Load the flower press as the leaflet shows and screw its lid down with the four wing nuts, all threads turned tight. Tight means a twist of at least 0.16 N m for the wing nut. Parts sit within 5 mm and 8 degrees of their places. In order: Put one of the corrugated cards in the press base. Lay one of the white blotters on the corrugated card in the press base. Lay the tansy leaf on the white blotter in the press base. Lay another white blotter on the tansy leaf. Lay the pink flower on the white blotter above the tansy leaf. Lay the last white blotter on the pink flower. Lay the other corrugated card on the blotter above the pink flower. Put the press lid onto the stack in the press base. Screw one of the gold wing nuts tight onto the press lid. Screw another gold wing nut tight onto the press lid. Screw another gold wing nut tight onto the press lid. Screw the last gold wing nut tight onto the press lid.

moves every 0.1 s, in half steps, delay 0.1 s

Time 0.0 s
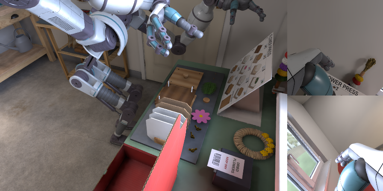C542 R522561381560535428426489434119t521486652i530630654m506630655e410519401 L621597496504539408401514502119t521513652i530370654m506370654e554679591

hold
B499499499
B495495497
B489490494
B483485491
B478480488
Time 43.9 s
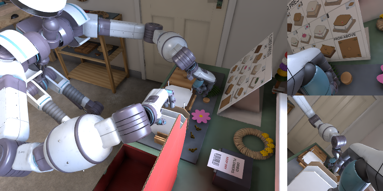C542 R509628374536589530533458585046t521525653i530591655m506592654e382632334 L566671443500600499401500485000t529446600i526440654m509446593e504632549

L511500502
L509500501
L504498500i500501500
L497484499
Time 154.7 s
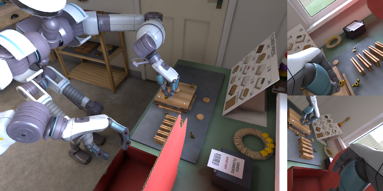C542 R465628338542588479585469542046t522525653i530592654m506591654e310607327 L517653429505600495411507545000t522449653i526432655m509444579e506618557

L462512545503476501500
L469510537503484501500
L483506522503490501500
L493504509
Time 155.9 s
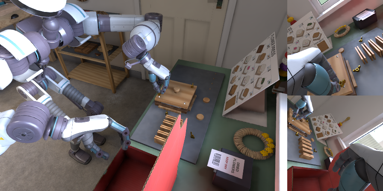C542 R465628338542588479586469541046t522525653i530592654m506591654e310607327 L509655437504600500405504530000t522449653i526432655m509444579e506619557

L500508500
L500510500
L500508500
L500508500500506500500
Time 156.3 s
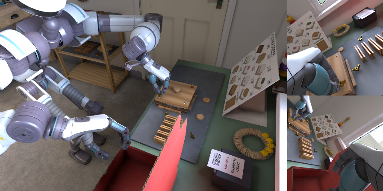C542 R465628338542588479586469542046t522525653i530592654m506591654e310607327 L509657437504600500405504530000t522449653i526432655m509444579e506620557

L502504499500520500500e497494525
L503502497498534501500
L505502496498540501500
L505502496499540503500t504484494
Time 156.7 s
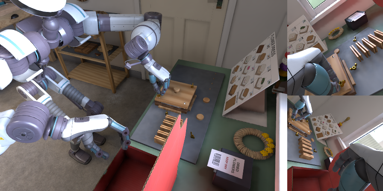C542 R465628338542588479585469542046t522525653i530592654m506591654e310607327 L509658437504600499411504545000t521450653i526432655m509444579e505619561

L504500494501540502500
L502500495498534501500e494494528
hold
L501498497498506501500
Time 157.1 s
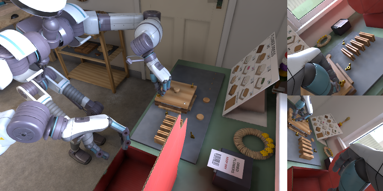C542 R466628338542588479586469542046t522525653i530592654m506591654e310607327 L510658436503600499424503565000t522450653i526432655m509444579e504619567

hold
L499500498
Lt504487496i501511496
L499498498t501495499i500504499
Lt500501500i501500500
L489498500503498503500i501500500
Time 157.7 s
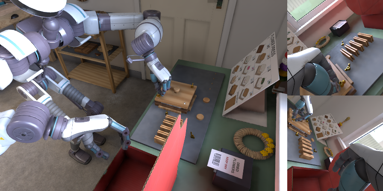C542 R466628338542588479586469541046t522525653i530592654m506591654e311607327 L510657436503600498425503566000t522450653i525432655m509444579e503619568

L478498500504500505500t500501500i500499500
L466498494504500505500
L460500490t500503500i500501499
L458502491t500508500i500499498m500501503
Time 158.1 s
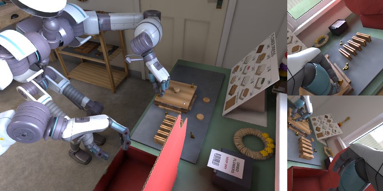C542 R466628338542588479586469542046t522525653i530592654m506591654e311607327 L507657436501600500425501566000t521451653i525426656m509444579e504618566

L461504498501498502500t500511500i499496497m500500505
L468502506500496500500t500513500i498491497m500500507
L473500515500494500500t500513500i497488497m500499506
L482500520t500512500i497487498m500501508
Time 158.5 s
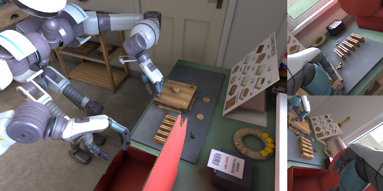C542 R465628337542588479586469541046t522525653i530592654m506591654e310607327 L499657434500600500424500565010t521462653i523418654m509444583e505619564

L490498525500496500500i498491499e495492521
L500498528500496500500m500501505
L510498531502494499500i499499501
L521502526i499501501
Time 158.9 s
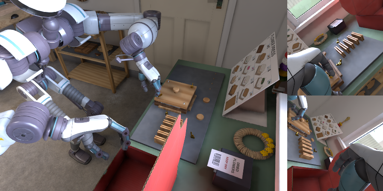C542 R465628337542588479585469541046t522525653i530592654m506591654e310607327 L497657439501600500422501563028t521473653i521404653m509445591e504618567

L528502522501494502500i499502501
L534504517501494502500i498502501
L536504510500492500500i497500501
L533504498502492499500i497498501
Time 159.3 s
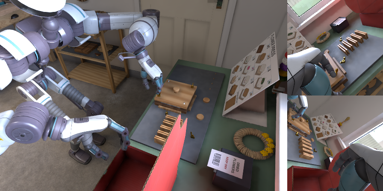C542 R465628337542588479585469541046t522525653i530592654m506591654e310607327 L500657442500600500421500561026t521474653i523410653m509445592e503618571

L528504485i498496501
L518502474502496499500
L507502469500496500500e509496469
L495500470500494500500
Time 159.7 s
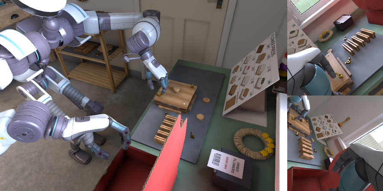C542 R466628338542588479586469542046t522525653i530592654m506591654e311607327 L506657441500600501419500558026t521473653i522409655m509445592e503619569

L487500471
L479500474500496500500
L474500478500496500500
L470500488i499502500
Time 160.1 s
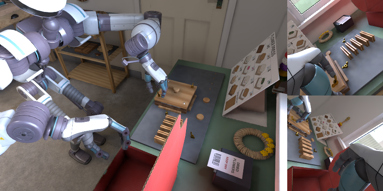C542 R466628338542588479586469541046t522525653i530592654m506591654e311607327 L504657435500600501417500555027t521473653i521407655m509445592e505619562

L470500499499498498500
L474500510500496500500i499505500
L479500517500496500500
L485500523500496500500i500506499
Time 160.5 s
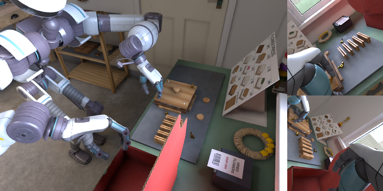C542 R465628337542588479586469541046t522525653i530592654m506591654e310607327 L498657434500600500415500553028t521473653i521405655m509445592e505619559

L494502528500496500500i500507499e495492521
L504500528501496502500
L513500529501496502500i500506499
L523500526500494500500
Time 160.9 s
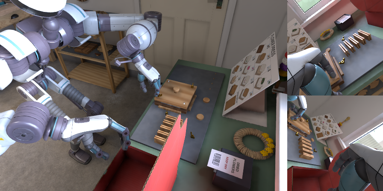C542 R465628337542588479586469541046t522525653i530592654m506591654e310607327 L496657439500600500414500551026t521474653i522410655m509445592e505619563

L529500521i499502499
L531500509502494499500
L532502499i498496500
L527504486500494500500i498494501
